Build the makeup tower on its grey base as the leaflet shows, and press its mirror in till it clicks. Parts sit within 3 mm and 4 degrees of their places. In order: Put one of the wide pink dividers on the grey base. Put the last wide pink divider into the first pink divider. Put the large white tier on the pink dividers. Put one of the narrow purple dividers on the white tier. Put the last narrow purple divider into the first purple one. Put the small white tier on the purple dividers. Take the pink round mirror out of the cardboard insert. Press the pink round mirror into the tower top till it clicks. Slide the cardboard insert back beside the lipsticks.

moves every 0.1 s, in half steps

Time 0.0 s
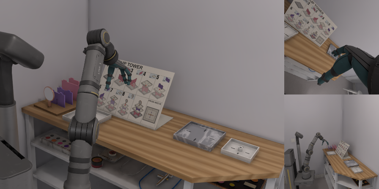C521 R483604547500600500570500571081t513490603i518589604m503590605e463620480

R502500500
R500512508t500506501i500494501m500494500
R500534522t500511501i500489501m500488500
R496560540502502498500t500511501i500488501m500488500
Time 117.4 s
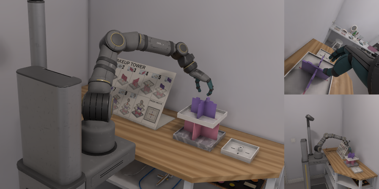C521 R578622595523595521576496435035t513516604i517563605m503563605e476569564

B497478500
B494462500
B492449499
B491441499
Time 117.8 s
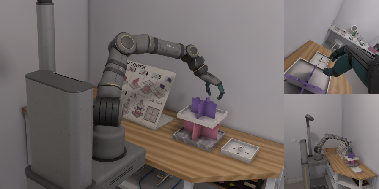C521 R590622583523595521576496435035t513516604i517562605m503563605e486569555

R500498500 B491440499
B492444500
B493453500
B495465500
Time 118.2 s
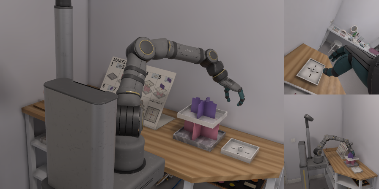C521 R606622569522595521576497435035t513516604i517562605m503563605e503569540

B497482500
hold
hold
hold
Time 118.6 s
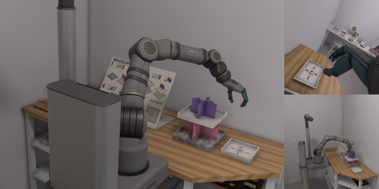C521 R607622567523595521576496435035t513516604i517562605m503563605e506569536

hold
hold
hold
R513522496500498502500
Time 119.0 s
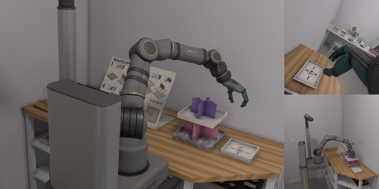C521 R608622567523595521576496435035t513516604i517562605m503563605e506569536

R528548493501496506500
R547578489502494511500
R558596487502494513500
R564606486502492513500
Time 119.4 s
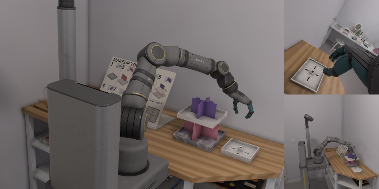C521 R615636565516596522578501438035t513516604i517562605m503563605e514573538

R566612486502492513500
R566612484502492513500
R564612484502492513500
R562608485502492513500
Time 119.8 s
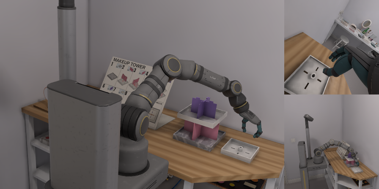C521 R627656563507597523581508442035t513516604i517562605m503563605e529583540

R558600487502492511500
R549582489502494509500
R536560493503496507500
R519532496
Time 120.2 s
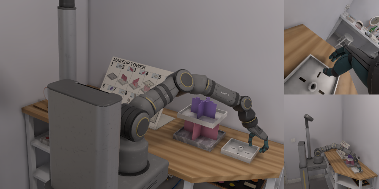C521 R635670561500597524582514445035t513516604i517562605m503563605e541595537

hold
hold
hold
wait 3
R500516500t500505500i500495500m500495500
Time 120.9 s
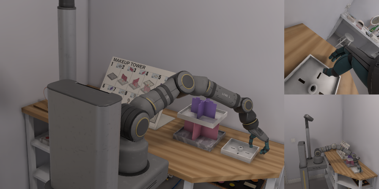C521 R635671561500597525582514445035t513516604i517562605m503563605e542597536

R500532500
R500540500i500495500m500495500
R500534500t500504500i500495500m500495500
R500520500i500495500m500495500
